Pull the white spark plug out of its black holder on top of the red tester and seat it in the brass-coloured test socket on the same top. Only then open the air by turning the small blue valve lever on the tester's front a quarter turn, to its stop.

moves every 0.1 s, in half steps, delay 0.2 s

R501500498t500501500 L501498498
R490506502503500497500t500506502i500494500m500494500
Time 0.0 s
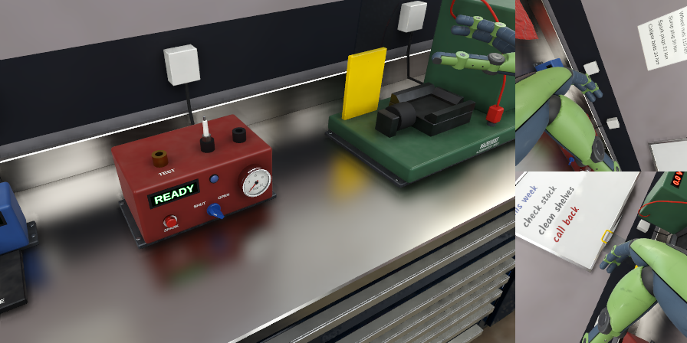C535 R571545399417483552554494584119t515472641i523610644m506610644e676536295 L418547319548489587583475451118t515527641i523390644m506390644e497528218

R472514506504498493500t500511502i500488500m500488500
R446528513505498484500t500511504i500488500m500488500
R425538519507496475500t500512501i500488500m500488500
R407548525511494468500t500510500i500488500m500488500
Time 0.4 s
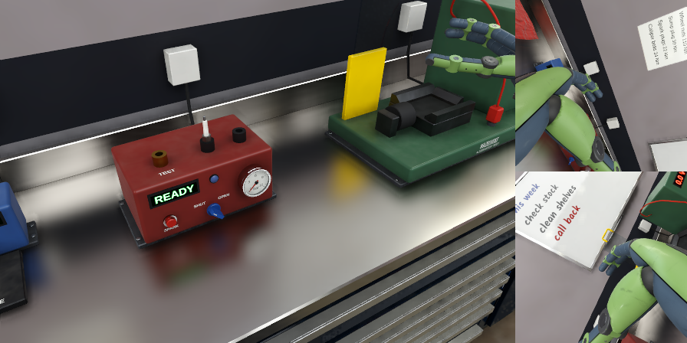C535 R568546400416484552553492584107t515481643i523601644m506602644e675535296 L418547319548489587583475451118t515527641i523390644m506390644e497528218

R396552529510490462500t500506498i500488500m500488500
R391554532510490459500t500505499i500488500m500488500
R390552534509488458500t500506501i500488500m500488500
R391552535507486457500i500490500m500489500
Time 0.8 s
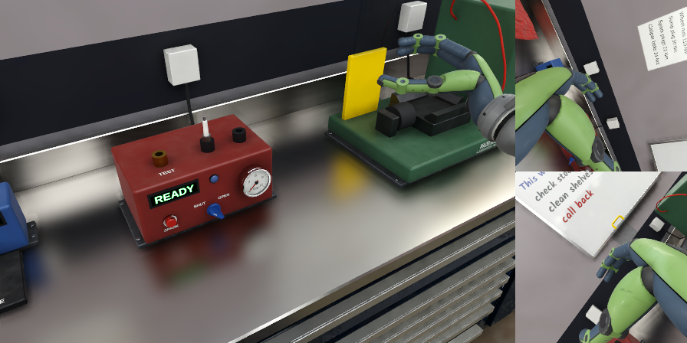C535 R552555404412498548547477585081t515491644i523586644m506587644e664530307 L418547319548489587583475451118t515527641i523390644m506390644e497528218

R394548538505484455500t500508499i500495500m500495500
R399546539505484455500t500506500i500497500m500497500
R403544540504482457500t500509501
R409542542503482458500t500503501i500496500m500497500
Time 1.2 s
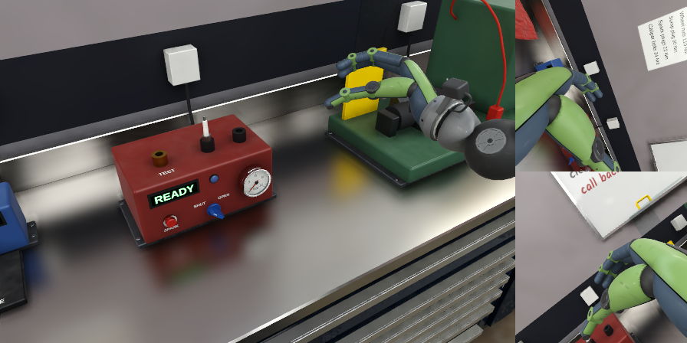C535 R535564409411517542534465587064t515497645i523576644m506576644e650528320 L418547319548489587583475451118t515527641i523390644m506390644e497528218

R415540544501480457500t500513503i499490498m500494499
R418536547500478459500t500504500i500501500m501500500
R422534548500478459500t500509501i500497499m500499499
R427532549500476462500t500498499i501506501m500503501
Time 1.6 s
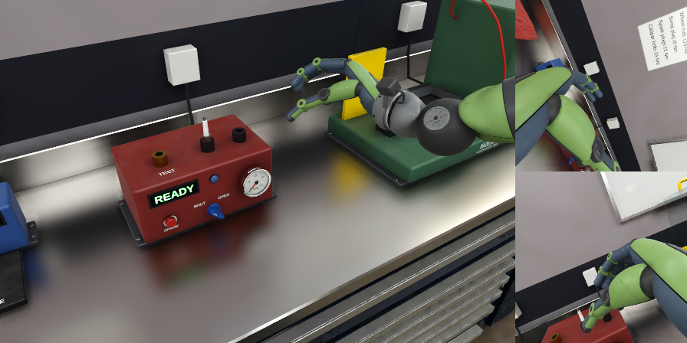C535 R518573416414539533514457589052t515505646i523571644m506573644e638529330 L418547319548489587583475451118t515527641i523390644m506390644e497528218

R430532551502476460500m500502500
R433530554500476462500
R436530556500476462500i500501500m500501500
R437532562499476466500
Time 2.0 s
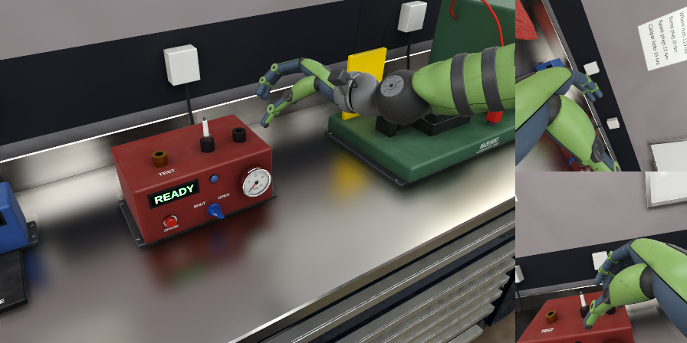C535 R503582426424562520488456589051t515509646i523574644m506574644e626531339 L418547319548489587583475451118t515527641i523390644m506390644e497528218

R437536570498476470500
R440540580496478479500
R443542585496482486500
R455538580496486492500
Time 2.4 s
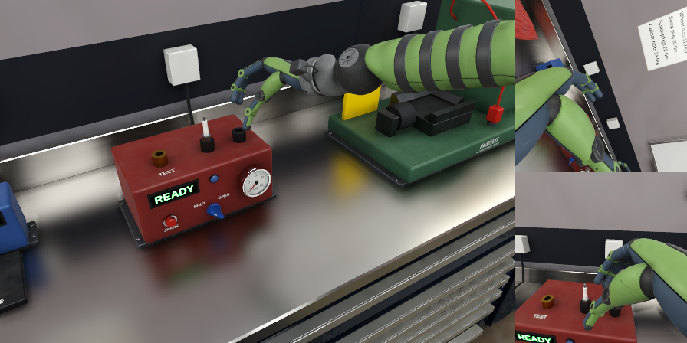C535 R492589436436577509466462586052t515508646i523574644m506575644e607536345 L418547319548489587583475451118t515527641i523390644m506390644e497528218

R468530567498490496500
R482518544498492499500
R494508523
R499500507
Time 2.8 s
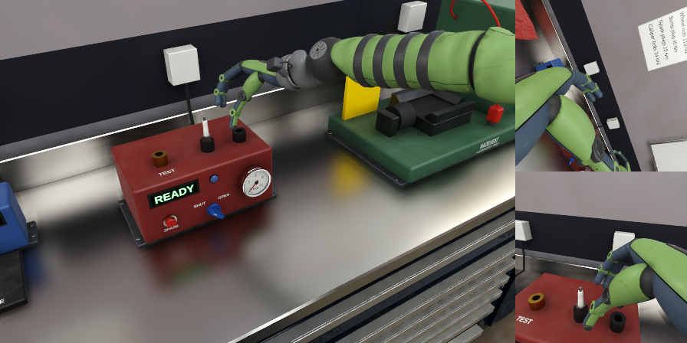C535 R485595448440580502457466584052t515508646i523574644m506575644e595548357 L418547319548489587583475451118t515527641i523390644m506390644e497528218

hold
hold
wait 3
R504496498
R504494498
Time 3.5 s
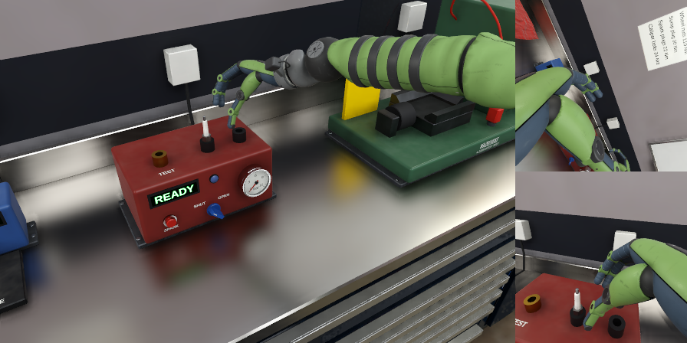C535 R484596451440580500455466583052t515508646i523574644m506575644e593551360 L418547319548489587583475451118t515527641i523390644m506390644e497528218

hold
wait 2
R501500498
R490508497t500504500i500495500m500495500
R478518495
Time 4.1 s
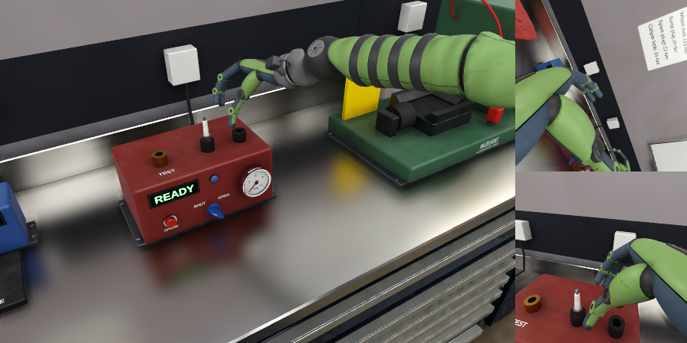C535 R484596451440580500455466583052t515508646i523574644m506575644e593551360 L418547319548489587583475451118t515527641i523390644m506390644e497528218

R465528492t500505500i500495500m500495500
R461534491t499505500i500495500m500495500
R461534491t499505500i500495500m500495500
R464532491501500498500t500505500i500495500m500495500
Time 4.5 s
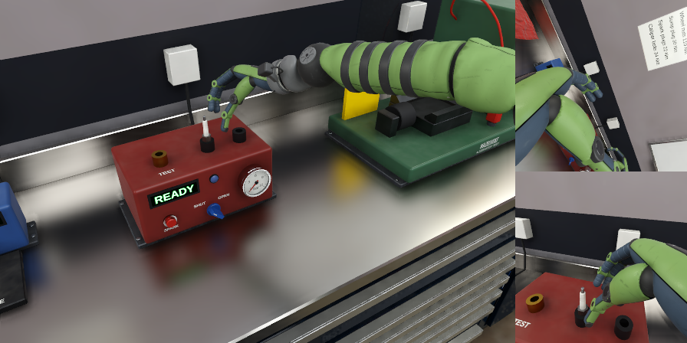C535 R480599450440580500455467583042t515513646i523569644m506569644e591553360 L418547319548489587583475451118t515527641i523390644m506390644e497528218

R471524492t500505500i500495500m500495500
R479516494t500505500i500495500m500495500
R490508497t500505500i500495500m500495500
Rt500505500i500495500m500495500
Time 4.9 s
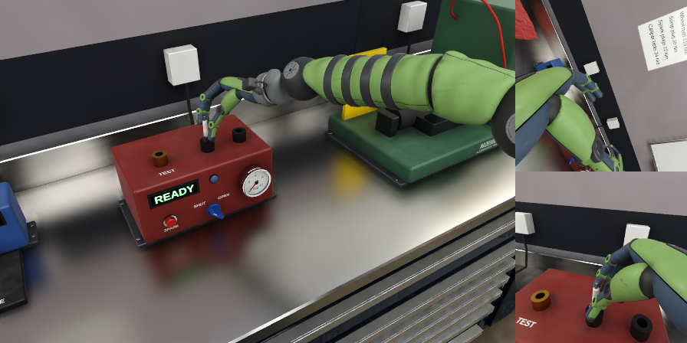C535 R474605449441581501455467583030t515519647i523563644m506564644e585556361 L418547319548489587583475451118t515527641i523390644m506390644e497528218

R501500498t500505500i500495500m500495500
Rt500505500i500495500m500495500
Rt500505500i500495500m500495500
Rt500504500i500495500m500495500
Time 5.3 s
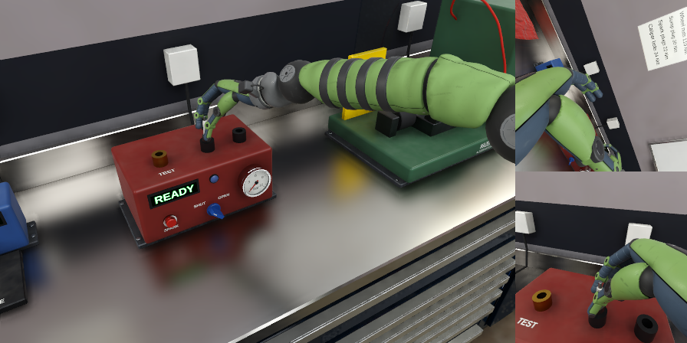C535 R472606449441581501455466583018t515525647i523557644m506557644e584557361 L418547319548489587583475451118t515527641i523390644m506390644e497528218

Rt500499500i500495500m500495500
Ri500495500m500500499
Ri500495500
Rt500503500i499498499m500497499
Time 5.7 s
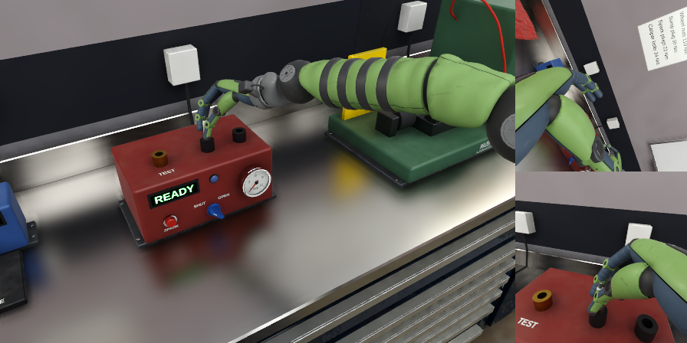C535 R472606449441581501455466583010t515527647i523550644m506552645e584557361 L418547319548489587583475451118t515527641i523390644m506390644e497528218

Rt500509500i498496498m500495499
Rt501514499i498494496m500493498
Rt501516499i498493496
R503496500t501515499i498492496m499492497
R503494500m499491497
R503490500
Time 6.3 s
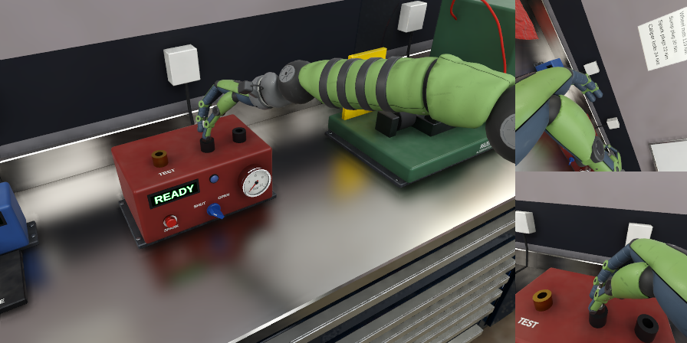C535 R472606449441581501455466583005t515530646i523547643m506552644e584557361 L418547319548489587583475451118t515527641i523390644m506390644e497528218

R503486500t501514499i499492497
R504482498t501515499m500491496
R504478498t501518499i498491496
R504476498t502520498i497490495m500490495
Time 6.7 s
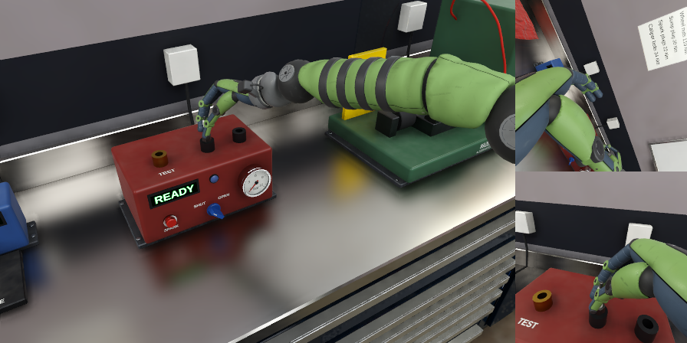C535 R472606449441581501455467583003t515531646i522546643m506551645e584557361 L418547319548489587583475451118t515527641i523390644m506390644e497528218

Rt502521497
R504482498t502519497m500489494 L504498498
hold
hold
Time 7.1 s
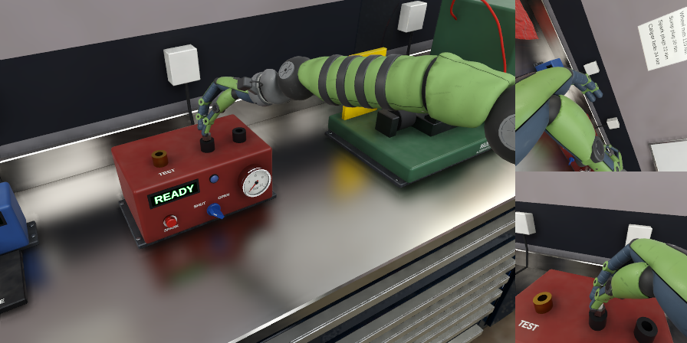C535 R472604449441581501455467583000t515533647i522544643m506551645e583557360 L418547319548489587583475451118t515527641i523390644m506390644e497528218

hold
R504492498t501517498i498491496m499489494
R504482498t501515498i499492496m499490494
R503466497t501514499
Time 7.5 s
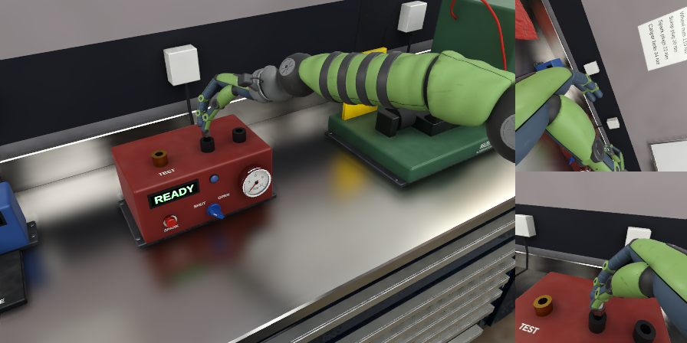C535 R472602449441581501455466583000t515533646i522545643m507552645e584557360 L418547319548489587583475451118t515527641i523390644m506390644e497528218

R501456496t501510499i499494497
R488456490t500507500i498497499m500491496
R471458482
R448474468t500507500m500492496
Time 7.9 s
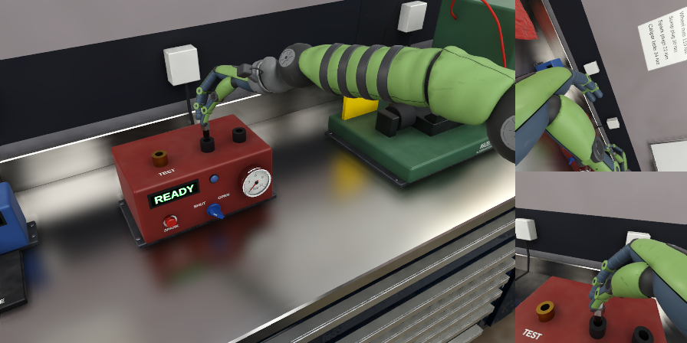C535 R472597449441581501455466583000t515533646i523545643m506551644e583556359 L418547319548489587583475451118t515527641i523390644m506390644e497528218

R434488461
R427500456
R427502456
R436504461t499508499i500496498
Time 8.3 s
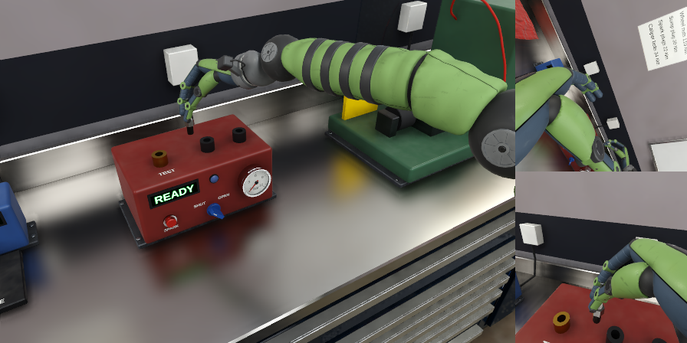C535 R464593445441581501455467583002t516532647i522546643m506550645e576557355 L418547319548489587583475451118t515527641i523390644m506390644e497528218

R444504467
R461510476
R473512483i499497499m499493496
R486510489
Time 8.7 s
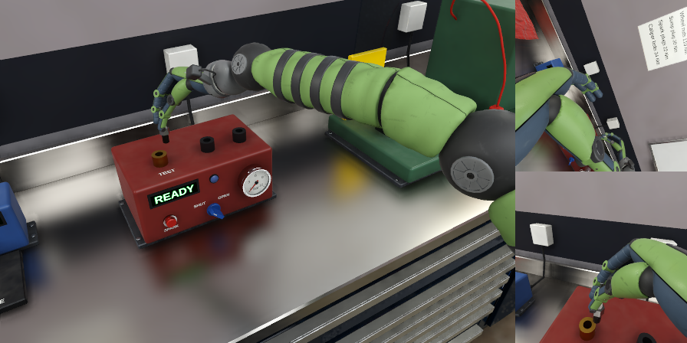C535 R451594437441581501455467583002t516531646i523545643m507550645e567562352 L418547319548489587583475451118t515527641i523390644m506390644e497528218

hold
hold
hold
R503502500503500503500
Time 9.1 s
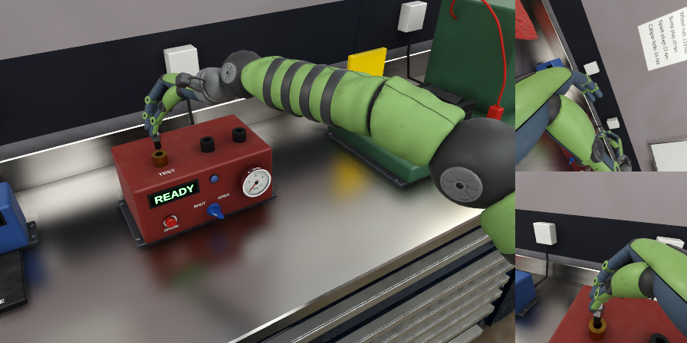C535 R448596435441581501455466583002t515532646i523546643m506550644e564564350 L418547319548489587583475451118t515527641i523390644m506390644e497528218

R503508500509500505500
R501514498512500504500
R503514497515500504500
R503512497
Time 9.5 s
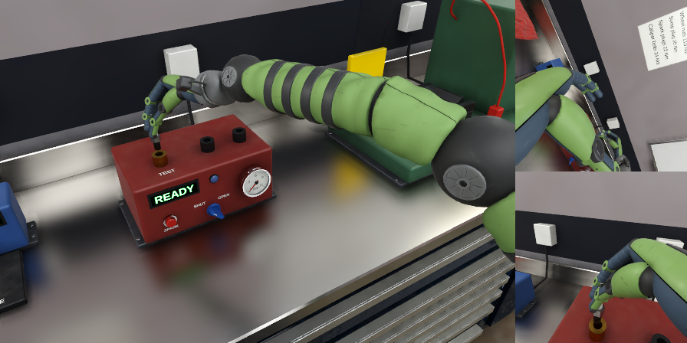C535 R448597436440580502456464582002t515532646i523546643m506550644e565563350 L418547319548489587583475451118t515527641i523390644m506390644e497528218

R504508498
R503506500
R503506500
R503504500
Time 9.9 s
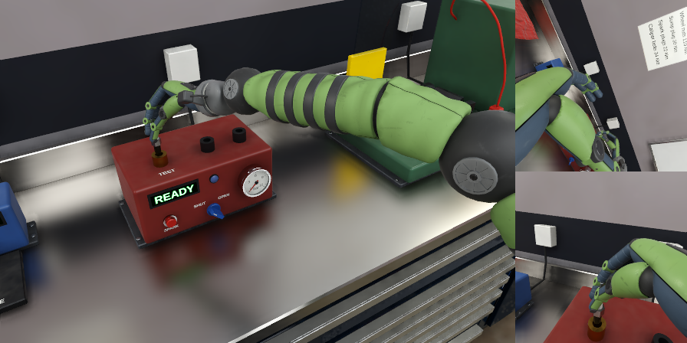C535 R448600436439579507456459580002t515532646i523546643m506550644e567561350 L418547319548489587583475451118t515527641i523390644m506390644e497528218

R504504498
R504506498
R504506498
hold
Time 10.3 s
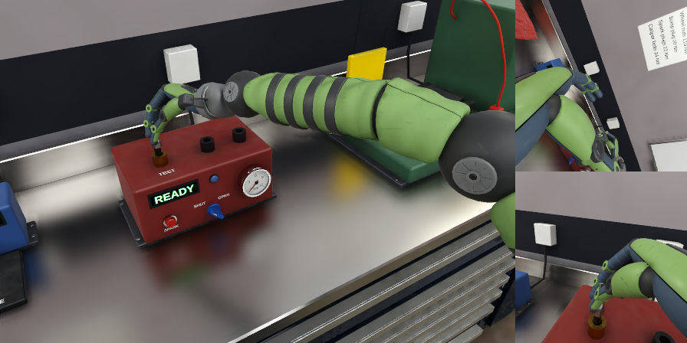C535 R448601436439579507456459580002t515532646i523546643m506550644e567561350 L418547319548489587583475451118t515527641i523390644m506390644e497528218

R503502500
hold
Rt498507500m500493496
hold
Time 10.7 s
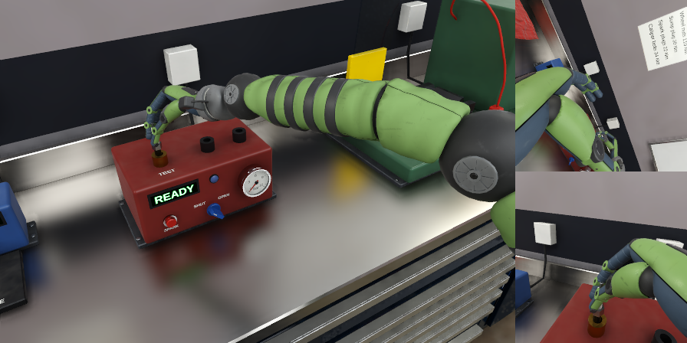C535 R448602436439579507456459580002t515532646i523546643m506550644e567561351 L418547319548489587583475451118t515527641i523390644m506390644e497528218

hold
hold
R504502498
R506506499502500501500
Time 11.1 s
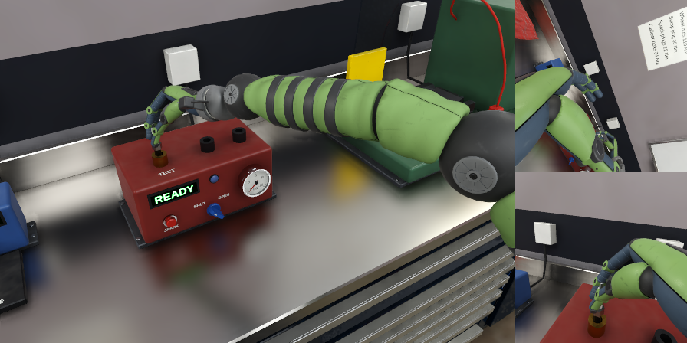C535 R448602436439579507456459580002t515531647i523546643m506550644e567562351 L418547319548489587583475451118t515527641i523390644m506390644e497528218

R506514499t500508499
R506520499t500510499i499496498m500491495
R504526501t500511499i499494497
R503528500t499512499
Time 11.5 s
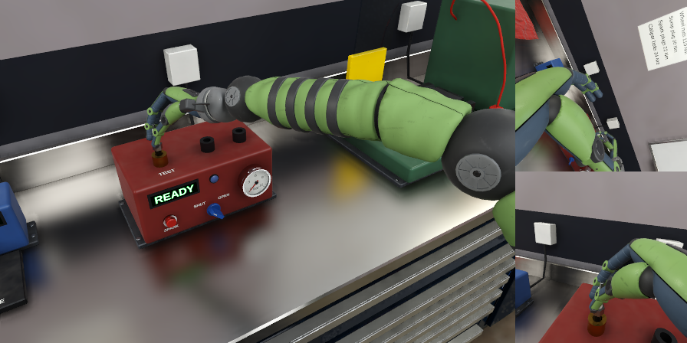C535 R448602436438578508456458579002t514532647i523546643m506550644e567561351 L418547319548489587583475451118t515527641i523390644m506390644e497528218

R503524500
R503528500i498495498
R502530501
R502532501
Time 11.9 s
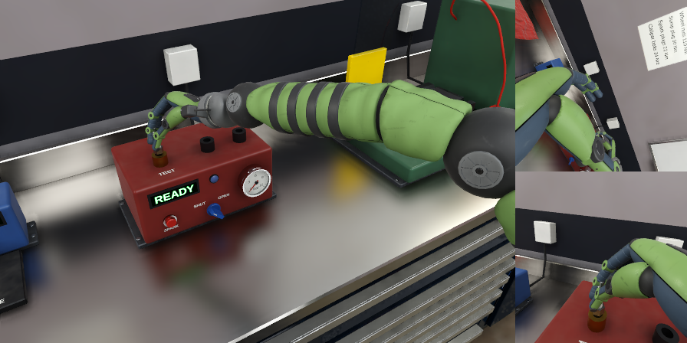C535 R448605436438578508457457579000t515533646i523545643m506550644e568561352 L418547319548489587583475450118t515527641i523390644m506390644e497528218

R502532501t500511499i498492496m500493497
hold
hold
hold
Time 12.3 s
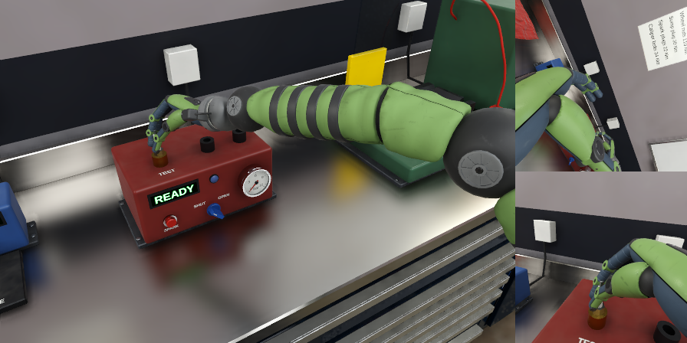C535 R448606436438578508457457579000t517534646i523546643m507551644e568562353 L418547319548489587583475451118t515527641i523390644m506390644e496528218

R502514501
R502504501
R502496501
R503490500
R503490500
Ri498494498
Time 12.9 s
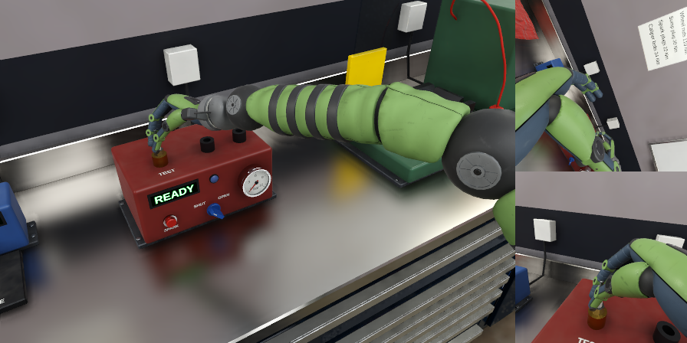C535 R448606436438578508456458579000t517533646i523546643m507551644e568562352 L417547319548489587583475451118t515527641i523390644m506390644e496528218

Rt499509500i499496499m499494498
Rt499511499i499495498m499493497
Ri498494497
Rt499509500i499495498m500495498
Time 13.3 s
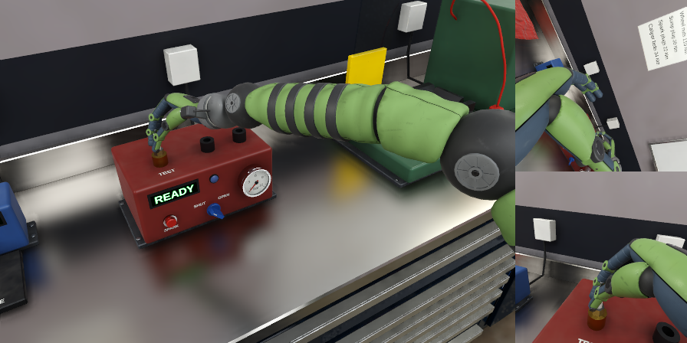C535 R448606436439579508456458580000t516533646i523545643m506550644e568562352 L418547319548489587583475451118t515527641i523390644m506390644e497528218

R503498500t500503500i500499499m500498499
R504502498t500499500i500501500m500501500
Rt500499500i500502500m500502500
Rt500499500i500502500m500502500
R503502500t500498500i500502500m500502500
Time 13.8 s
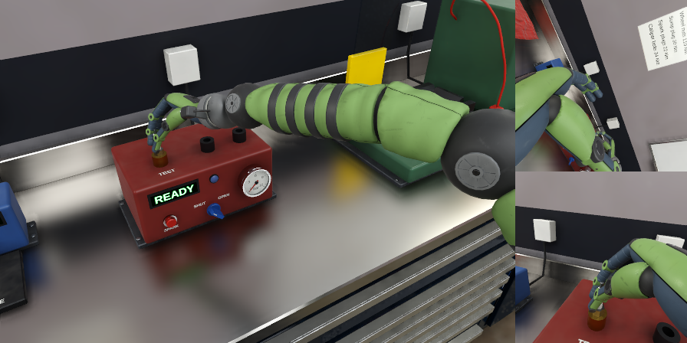C535 R448606436438578508456458580003t516532647i523547643m506551644e568562352 L418547319548489587583475451118t515527641i523390644m506390644e497528218

R504500501t499493500i500507500m500505499
R512494502500498500500t498485500i500515500m500511499
R522484502500496500500t498476499i500518500m500514499
R537472502502498501500t498475498i500515500m500512500
R551462498505502504500t499491499
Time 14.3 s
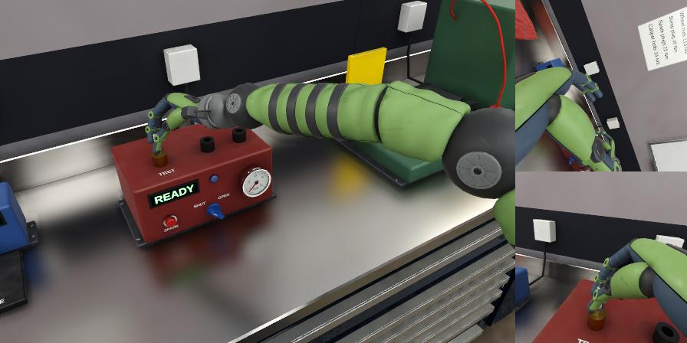C535 R448606436438578508456458579015t517527647i523555643m506558644e568561352 L418547319548489587583475451118t515527641i523390644m506390644e497528218

R565474481508514509500t500502500
R574496460511524512500
R578520440511534514500e544424430
R578536430513538516500t500501500e526436423
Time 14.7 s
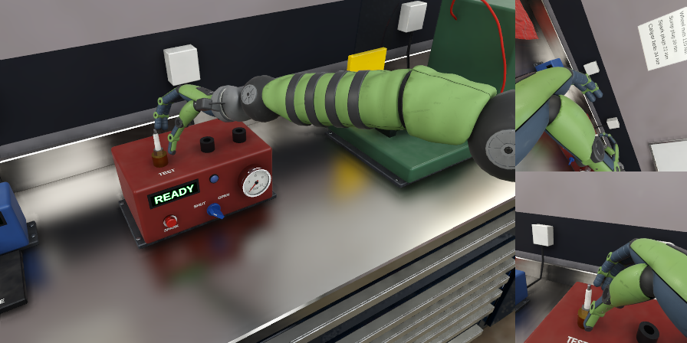C535 R456601436437577510458455579046t515509646i523570643m506569644e576555352 L418547319548489587583475450118t515527641i523390644m506390644e497528218

R574546431511542514500e506454423
R566550435511542514500e485470426
R556554445510544513500e468488435
R548560451511546512500
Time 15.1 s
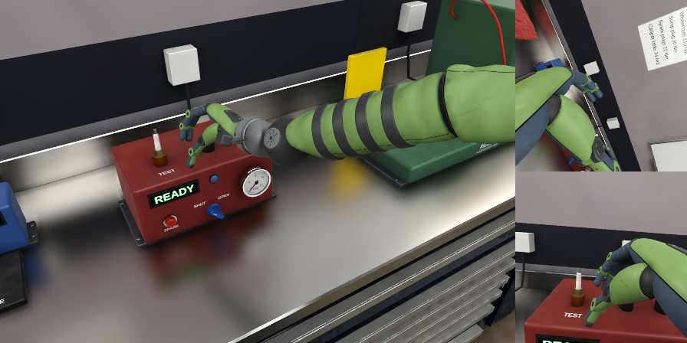C535 R466604427434570527477447582043t515512646i523570643m506570644e582543340 L418547319548489587583475450118t515527641i523390644m506390644e497528218

R539564462510546510500
R532566470510546510500
R523568478508546509500
R515570481508546509500
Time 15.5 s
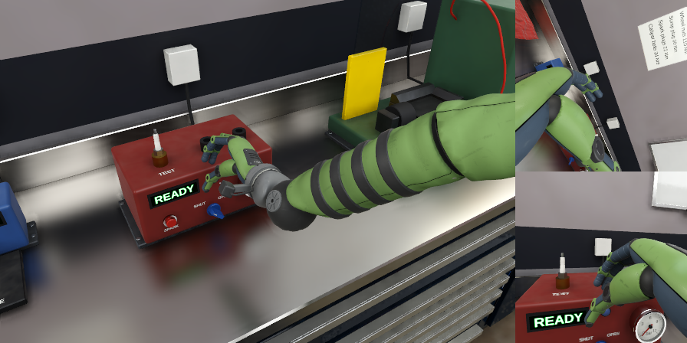C535 R477615418439562550506441580043t515512646i523570643m506570644e576542330 L418547319548489587583475450118t515527641i523390644m506390644e497528218

R507568488508546509500
R504568493510546510500
R503566497510546510500
R501564498509546508500
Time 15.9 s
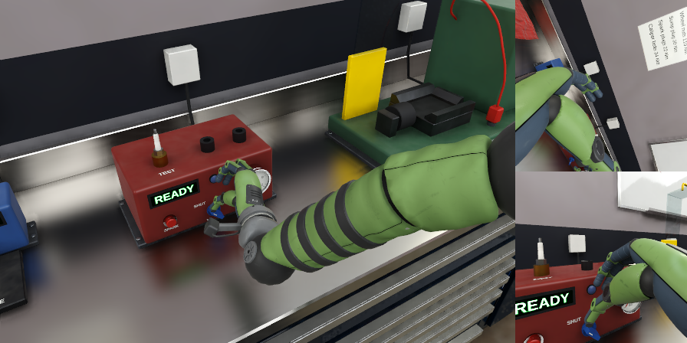C535 R481626416452556568530438573043t515512646i523570643m506570644e563550325 L418547319548489587583475451118t515527641i523390644m506390644e497528218

R501560498509544508500
R500554497508538506500
R501538498505526507500
R503518500503514503500
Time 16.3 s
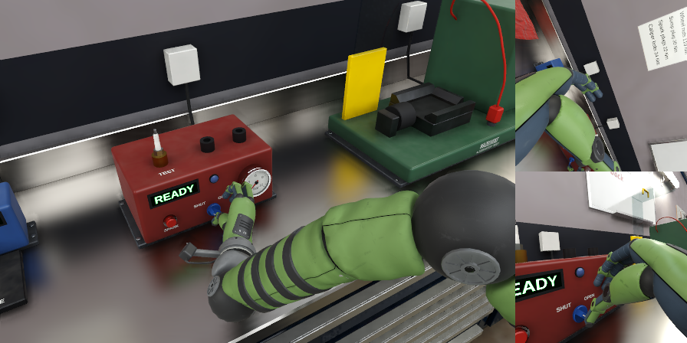C535 R481636417467550580549437560043t515512646i523570643m506570644e549564323 L418547319548489587583475451118t515527641i523390644m506390644e497528218

hold
hold
hold
R494504511t500505500i500496500m500495500
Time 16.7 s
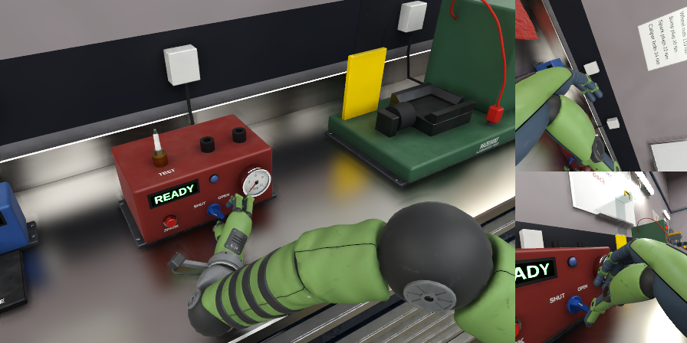C535 R482642417478547586559436550043t515512646i523570643m506570644e544572324 L418547319548489587583475451118t515527641i523390644m506390644e497528218

R488510524
R482514534t500505500i500496500m500495500
R482514534t500505500i500496500m500495500
R486510530t500505500i500496500m500495500
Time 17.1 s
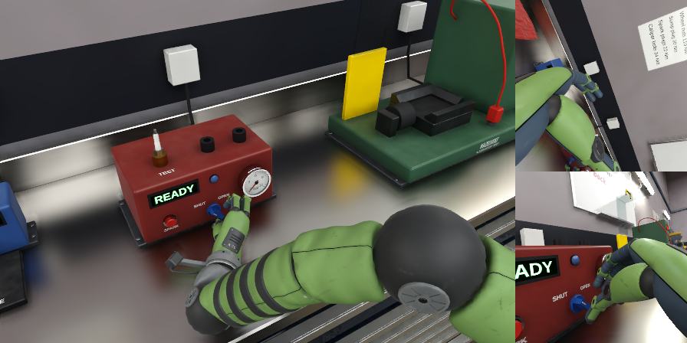C535 R480643419478547586559436550034t515517647i523566643m506565644e543574324 L418547319548489587583475451118t515527641i523390644m506390644e497528218

R489508522t500505500i500496500m500495500
R494504513t500505500i500496500m500495500
Rt500505500i500496500m500495500
Rt499500500i500496500m500495500
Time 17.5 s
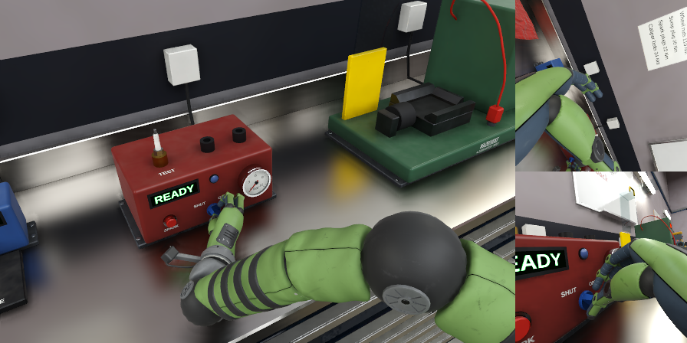C535 R477645424478547586559436550024t515522647i523562643m506559644e541579328 L418547319548489587583475451118t515527641i523390644m506390644e497528218

Rt500499500i500496500m500495500
Ri500496500m500495500
R504498501497500503500i500496500m500495500
R504496501491500514500i500496500m500495500
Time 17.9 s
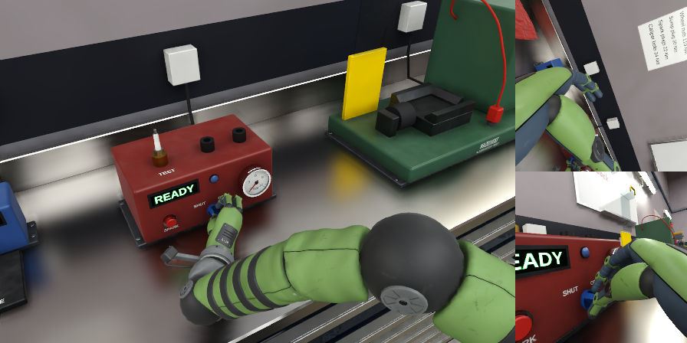C535 R477646424478547586559436550017t515523647i523557643m506553644e541579328 L418547319548489587583475451118t515527641i523390644m506390644e497528218

R506496502484500529500i500496500m501500500
R507496504478500539500i500496500m500501499
R507496504476500542500i500496500
R509496502476500542500i500496500
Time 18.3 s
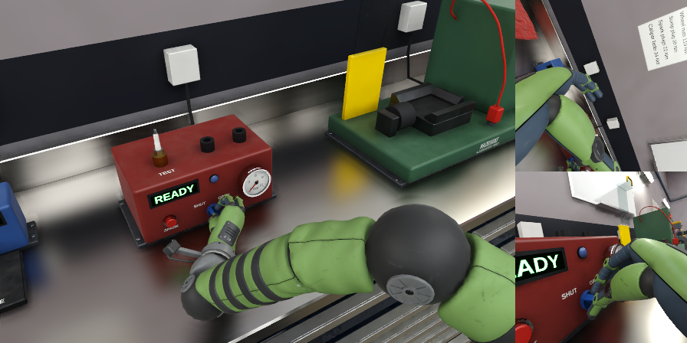C535 R477645425473549583565445553015t514522647i523552643m506551644e543577329 L418547319548489587583475450118t515527641i523390644m506390644e497528218

R509498502476500542500t501500500i500495500
R509498502476500542500t501507501i499498499m500497499e533464519
R507498504476500542500t502520500i497491495m500492496
R506498502476500542500t503534498i496486492m499488495
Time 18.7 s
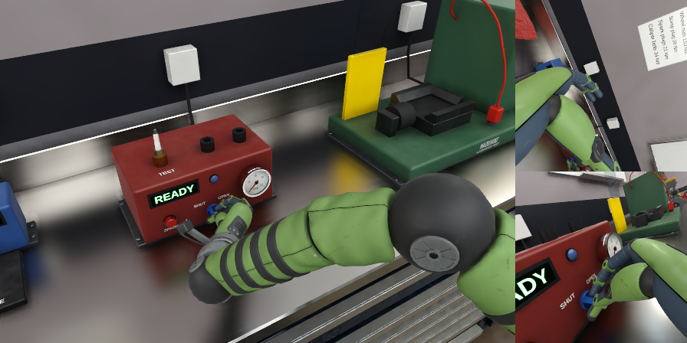C535 R478645425461552576575471559016t514520646i524548644m506554644e548570333 L418547319548489587583475450118t515527641i523390644m506390644e497528218

R507498504476500542500t504536496i497484491m499486493
R507500504476500542500i497483491m499486493
R507500504476500542500i496482491
R506500505476498542500t504532496
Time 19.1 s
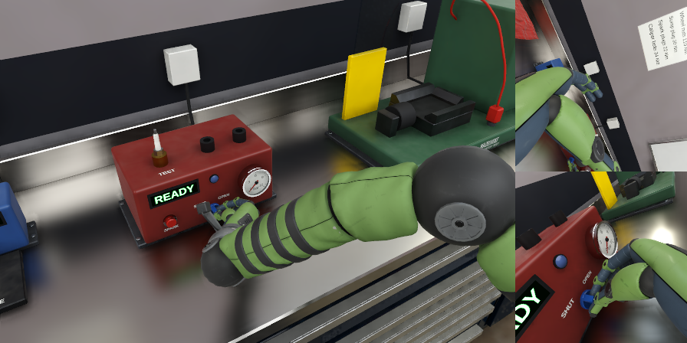C535 R478646425448551569579499561009t513526647i524547643m506552644e555564337 L418547319548489587583475450118t515527641i523390644m506390644e497528218

R506500505476498542500
R506500505476498542500
R505500504476498542500
R505500504477498544500
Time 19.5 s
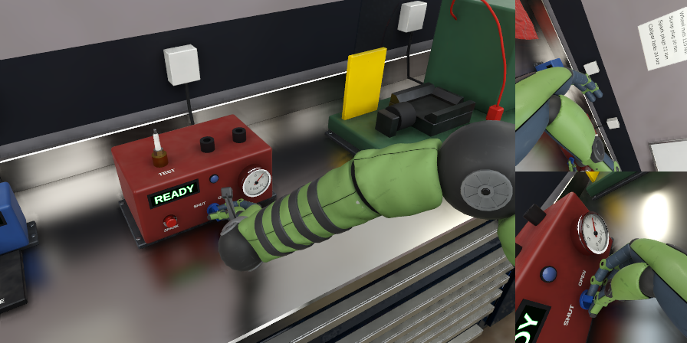C535 R478646425436545562576527559009t513526647i527546643m506552644e562560342 L418547319548489587583475450118t515527641i523390644m506390644e497528218

R505500504477498544500t505533496
R505500504477498544500
R505500504476498542500
R505500504476500542500
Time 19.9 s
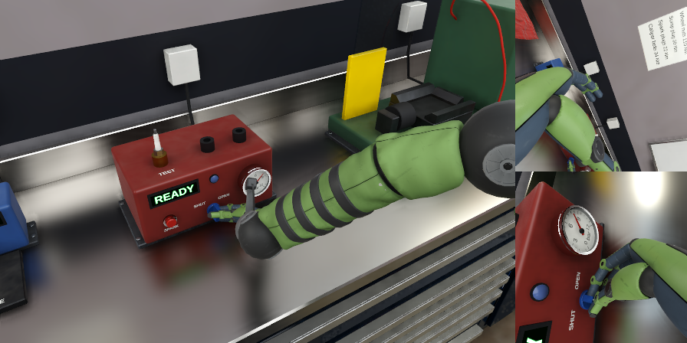C535 R478646425425536556566553554009t514526647i527546643m506552644e568556346 L418547319548489587583475450118t515527641i523390644m506390644e497528218

R503500503478500539500
R503500503484498529500t506533497
Ri492482491
hold
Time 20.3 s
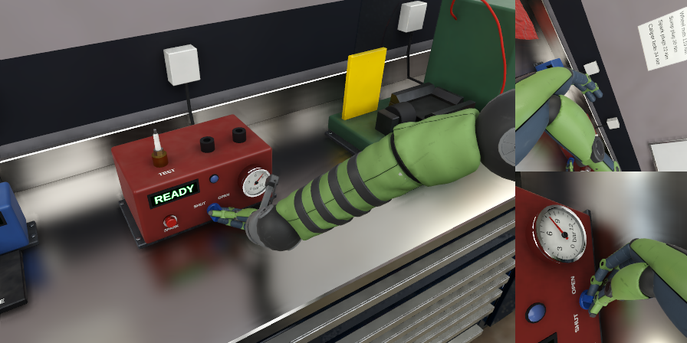C535 R478646425418524553551574544009t514526647i527546643m506552644e575555350 L418547319548489587583475451118t515527641i523390644m506390644e497528218

Ri491482490m500488494
hold
R501494506502500504500i489482489
R501494506496500515500
R502496504490500525500
